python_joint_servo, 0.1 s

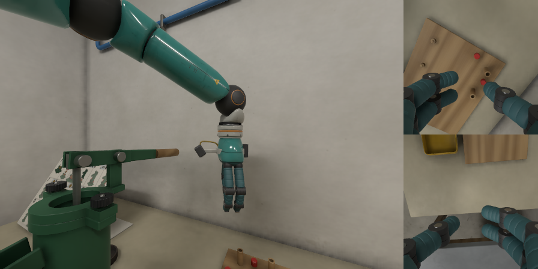R joints 92 74 -54 111 -72 104 -117, 402 -232 359, 0 2 -100, 100 -2 0, 24, tips 0 -21 146, 12 20 147, -12 20 147. L joints 119 42 -119 81 -56 62 74, 527 123 201, -1 1 -100, 89 45 -1, 28, tips 0 23 145, 12 -22 146, -12 -22 147. Torso joints 478. Base. Head 25 0. Camera 190 38 355, 91 42 0, 42 -91 0
right.servo_j([1.614, 1.293, -0.940, 1.945, -1.258, 1.818, -2.038])
right.gripper.move(0.024)
right.move_thumb(0.000, -0.021, 0.146)
right.move_index(0.012, 0.020, 0.147)
right.move_middle(-0.012, 0.020, 0.147)
left.servo_j([2.076, 0.732, -2.071, 1.417, -0.980, 1.079, 1.290])
left.gripper.move(0.028)
left.move_thumb(0.000, 0.023, 0.145)
left.move_index(0.012, -0.022, 0.146)
left.move_middle(-0.012, -0.022, 0.147)
torso.move(0.478)
base.move(0.000, 0.000, 0.000)
head.move(0.435, -0.001)

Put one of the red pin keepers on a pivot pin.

right.move_thumb(0.000, -0.021, 0.145)
right.move_index(0.012, 0.021, 0.147)
left.servo_j([1.971, 0.673, -2.093, 1.357, -1.018, 0.998, 1.317])
left.move_middle(-0.012, -0.021, 0.147)
head.move(0.434, 0.001)
